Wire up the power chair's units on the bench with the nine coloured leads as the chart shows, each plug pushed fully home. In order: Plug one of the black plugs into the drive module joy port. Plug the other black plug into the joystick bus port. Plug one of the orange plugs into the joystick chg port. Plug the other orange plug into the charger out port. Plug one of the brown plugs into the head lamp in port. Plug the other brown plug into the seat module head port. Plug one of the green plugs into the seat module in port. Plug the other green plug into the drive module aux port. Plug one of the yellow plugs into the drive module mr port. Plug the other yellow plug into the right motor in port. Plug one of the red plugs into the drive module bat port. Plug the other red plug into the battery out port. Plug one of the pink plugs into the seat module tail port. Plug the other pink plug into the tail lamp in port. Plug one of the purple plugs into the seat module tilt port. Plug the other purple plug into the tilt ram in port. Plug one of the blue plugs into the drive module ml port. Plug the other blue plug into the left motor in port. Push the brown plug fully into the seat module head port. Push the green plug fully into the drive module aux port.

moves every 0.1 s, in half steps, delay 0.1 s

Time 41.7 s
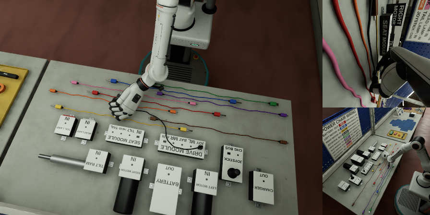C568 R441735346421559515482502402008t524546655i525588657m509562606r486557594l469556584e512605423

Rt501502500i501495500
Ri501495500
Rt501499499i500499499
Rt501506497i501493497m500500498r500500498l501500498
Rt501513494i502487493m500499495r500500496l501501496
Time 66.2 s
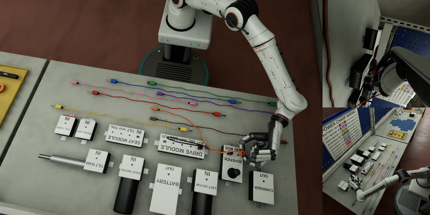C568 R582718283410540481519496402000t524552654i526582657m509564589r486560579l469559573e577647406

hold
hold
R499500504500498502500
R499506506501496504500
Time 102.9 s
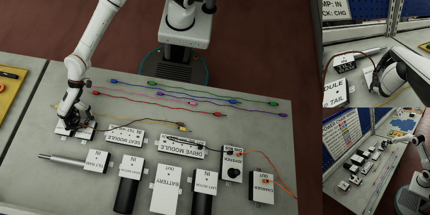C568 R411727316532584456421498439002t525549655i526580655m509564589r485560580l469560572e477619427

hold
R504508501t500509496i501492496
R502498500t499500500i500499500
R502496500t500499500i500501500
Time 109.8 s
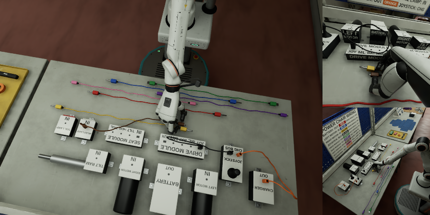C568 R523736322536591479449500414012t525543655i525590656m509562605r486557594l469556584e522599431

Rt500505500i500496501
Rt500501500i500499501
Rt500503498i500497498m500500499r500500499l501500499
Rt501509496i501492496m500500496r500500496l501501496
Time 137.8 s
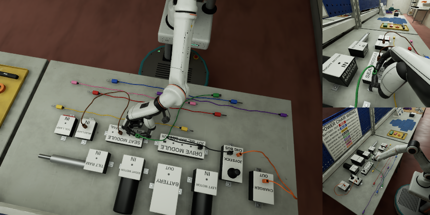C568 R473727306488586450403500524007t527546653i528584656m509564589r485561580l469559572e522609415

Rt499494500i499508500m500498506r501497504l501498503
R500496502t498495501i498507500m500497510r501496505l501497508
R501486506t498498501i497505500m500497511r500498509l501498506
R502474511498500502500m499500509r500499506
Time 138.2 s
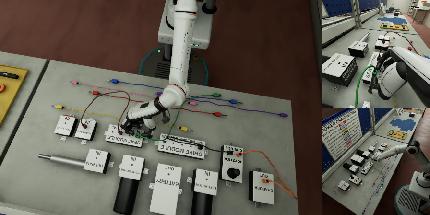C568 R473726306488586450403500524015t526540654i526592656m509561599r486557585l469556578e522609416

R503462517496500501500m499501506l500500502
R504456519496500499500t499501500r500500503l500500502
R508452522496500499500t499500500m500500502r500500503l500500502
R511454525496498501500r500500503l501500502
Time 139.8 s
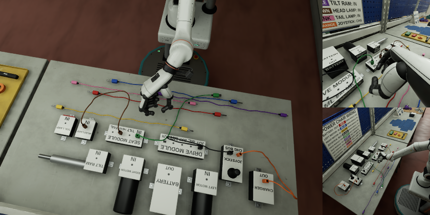C568 R498708327515585449406498467014t524541654i525592656m509561605r486557594l470555585e526589453

R541506527501470496500
R542506525501470496500
R542506525503470497500
R540506525503472497500
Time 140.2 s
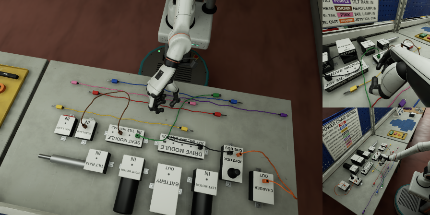C568 R508710333528585455415500447014t524541654i525592656m509561605r486557594l470555585e526588459

R540506525504474499500
R540508523506476501500
R543508521506476501500
R543506521506476501500
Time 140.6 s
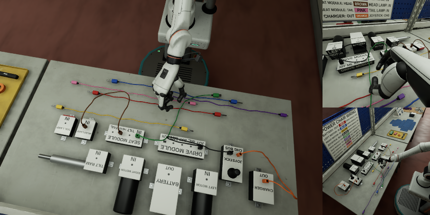C568 R518712338535587465427502432014t524541654i525592656m509561605r486557594l470555585e526588462

R541504521505478503500
R537504520503482503500
R535504518502482502500
R533504517502482502500
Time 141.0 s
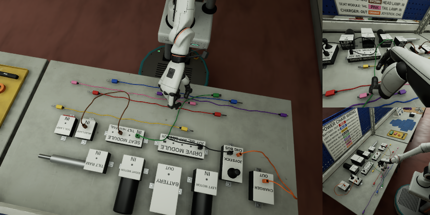C568 R526714343536589473438502422014t524541654i525592656m509561605r486557594l470555585e527587464

R531504517500482502500
R533504517499482504500e500502508
R539506520497478503500e501490496
R549508521497472503500
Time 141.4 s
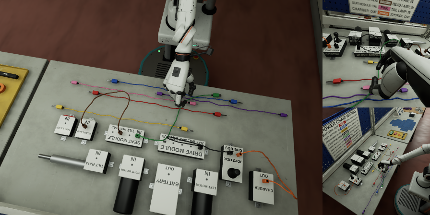C568 R532714346535591477447499415014t524541654i525592656m509561605r486557594l470555585e527587467

R559524529498466502500
R565520532498462502500
R564520536498462500500
R555520532498464498500
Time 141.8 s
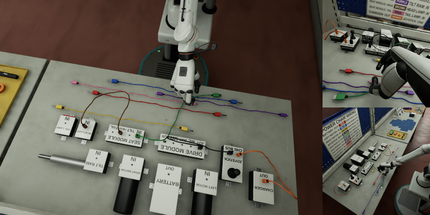C568 R543718352538591484468496405014t524541654i525592656m509561605r486557594l470555585e528587466

R546518524501468496500
R543516521503470497500
R542516523503470497500
R533512519503474497500
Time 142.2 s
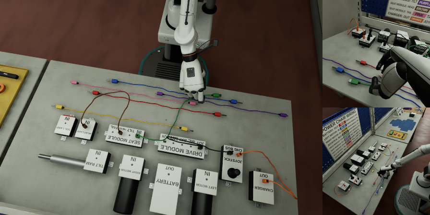C568 R553721358542591494490498401014t524541654i525592656m509561605r486557594l470555585e527588463

R516506510502486498500
hold
hold
hold
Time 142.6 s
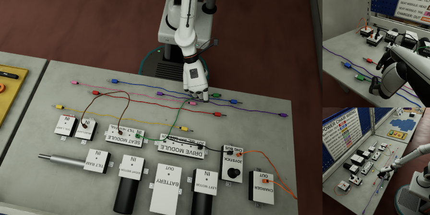C568 R556722359542591497496499400014t524541654i525592656m509561605r486557594l470555585e527588461

hold
R515508507502488500500
R528516514504476501500
R526516514506476499500
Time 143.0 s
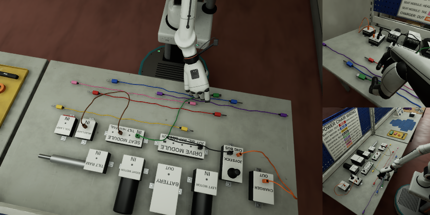C568 R559724361542591503505501400014t524541654i525592656m509561605r486557594l470555585e527588458

R516512510504482499500
R505508505502490500500
hold
hold
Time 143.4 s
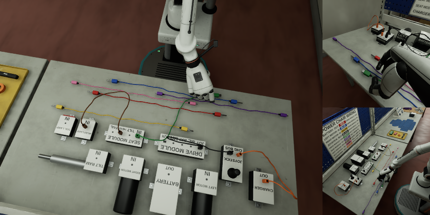C568 R561726362541591508514503401014t524541654i525592656m509561605r486557594l470555585e527589455

R500498502
R502498500
R510502500
R520508500498500500500
R529516500496500499500
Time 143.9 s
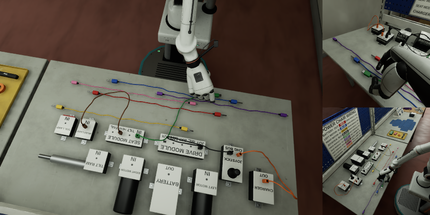C568 R563727362542591508514503401014t524541654i525592656m509561605r486557594l470555585e528589454

R533522499496500499500
R527528498
R520530500
R510526500
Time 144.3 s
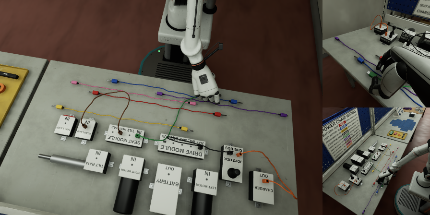C568 R569732361541591507514501401014t524541654i525592656m509561605r486557594l470555585e530591447

R504520501
hold
R498502502
hold
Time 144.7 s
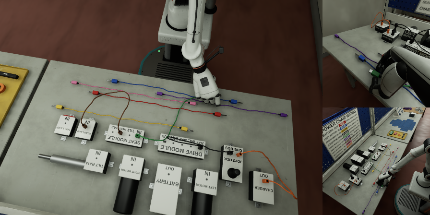C568 R570736361542591507514501401014t524541654i525592656m509561605r486557594l470555585e530592444

hold
Rt500503500i500498500
Rt500501500i500499500
Rt501507498i501494498m500500498r500500497l500501498
Rt500503500i500496500m500500501r499500500l500501500
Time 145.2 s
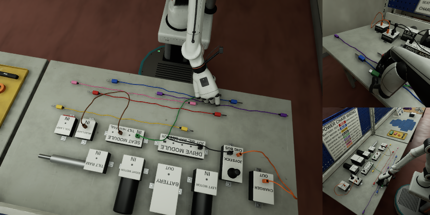C568 R570736361542591507514501401011t524544654i525591656m509561604r486557593l470555584e530592444

Rt500504498i500495498m500500499r500500499l500500499
Rt499498501i499500501m500501502r500500502l500499501
Rt500499500i500498500m500501500r500500501
Rt501505499i501493498m500501497r500501497l501501497
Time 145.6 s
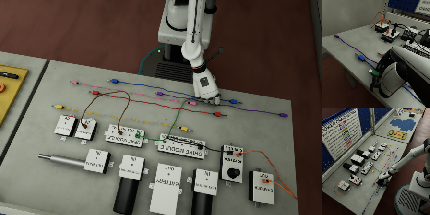C568 R570736361542591507514501401008t524545654i525588656m509562605r486557594l469555584e530592444

Rt500501500i500499500m500500501r500500501l501500500
Rt500499501i500502501r500500501
Rt499497502
R500502502l500500501
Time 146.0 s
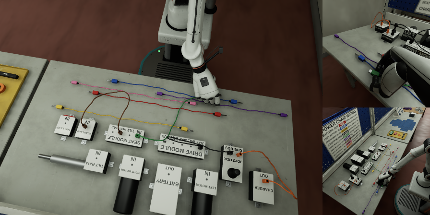C568 R570736361542591507514501401007t524546654i525587656m509561605r486557594l470555584e530592444

R500504502
R500504502t500501500
hold
Rt500501500
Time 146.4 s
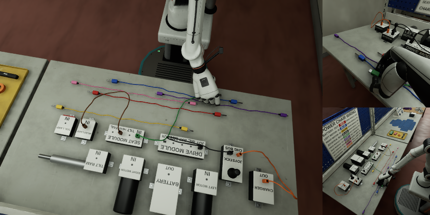C568 R570737361542591506514501401007t524546655i525587656m509562605r486557594l470555585e530592443

Ri499500501
hold
Rt500503500i499498501
Rt500505499i500495500
hold
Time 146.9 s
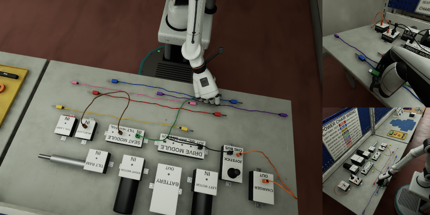C568 R570737361542591506514500401005t524548655i525586657m509561605r486557594l470555585e530592443

Rt501502499i501497499
Rt501508496i501491496m500500497r500500497l500501497
Rt502514493i503486492m500499495r500500496l501501496
Rt502516492i503484491r500500496
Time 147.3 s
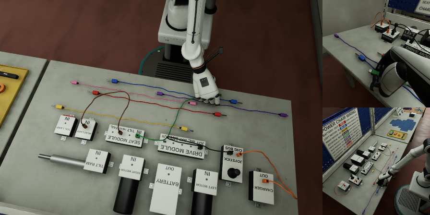C568 R570737361542591506514501401002t524549654i525584656m509561603r486557591l470556582e530592443

Ri503485492m500500495r500500496l501501496
Rt502516493m500500495r500500496
Rr500501496l501501497
Rm500500496r500501496l500501497
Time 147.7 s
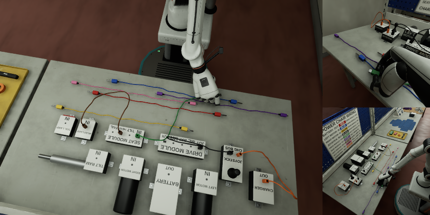C568 R570737361542591506514501401002t524550654i526585656m509561596r486557586l470557578e530592443

R498498502m500500496r500501496l500501497
R496488499
R493476496i503484492m500501496r499501496l500501497
R484466488
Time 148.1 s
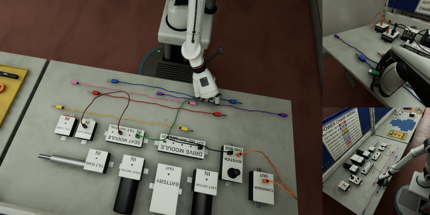C568 R569735361542591506514501401002t524550654i526584656m509561592r486558582l469558574e530592445

R477464481
R474466476499494506500m500502498r500502499
R471468471497488514500
R469470471496484520500
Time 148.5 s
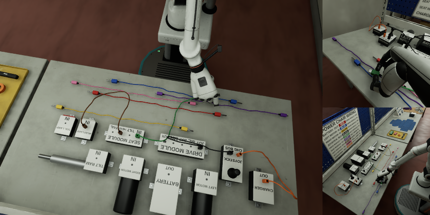C568 R564728355537593507518500402003t524550654i526584656m509564589r486560580l469559573e528590449

R469474471495484522500
R469474471495482523500
R470476469493480525500
R468478469493480525500
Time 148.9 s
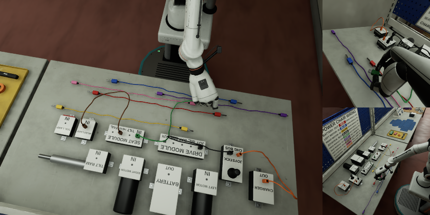C568 R556723348520598507532501405003t524550654i526584656m509564589r486560580l469559573e528590450

R467478471490478527500
R469478471488478528500
R469480471486478528500
R469482473486476526500
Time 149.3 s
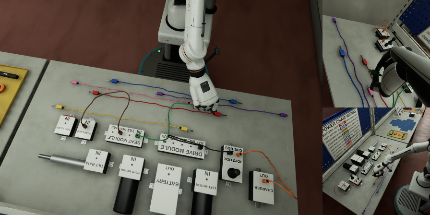C568 R548718341499600501548501412003t524550654i526584656m509564589r486560580l469559573e528590450

R469484473486476526500
R469484471484478525500
R467484471482478525500
R467484473481476523500
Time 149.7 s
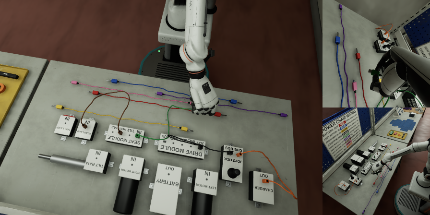C568 R540715334480597487562502422003t524550654i526584656m509564589r486560580l469559573e528590449

R467484473481476523500
R465484472481478521500
R465486472480480518500
R465488472480480516500
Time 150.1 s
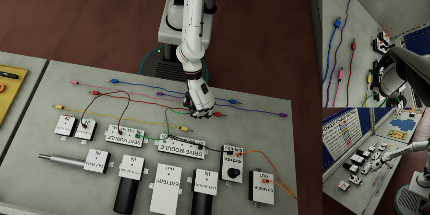C568 R532712326470590469575503434003t524550654i526584656m509564589r486560580l469559573e527591449

R465488472483480515500
R463486470483482515500
R463486472481482514500
R465488472479480514500
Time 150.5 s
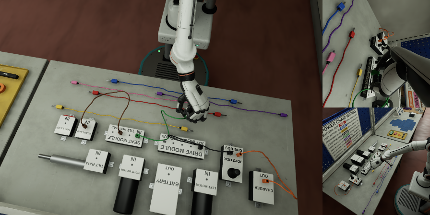C568 R524709318466581453583503445003t524550654i526584656m509564589r486560580l469559573e525591447

R465490472479478514500
R463490472477478513500
R461490471475476513500
R461490471473476513500
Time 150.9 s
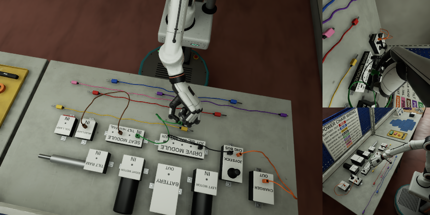C568 R517706311468568434591504459003t524550654i526584656m509564589r486560580l469559573e522593443

R461490471471476512500
R463494472471476510500
R461496471474476509500
R461500471476480507500
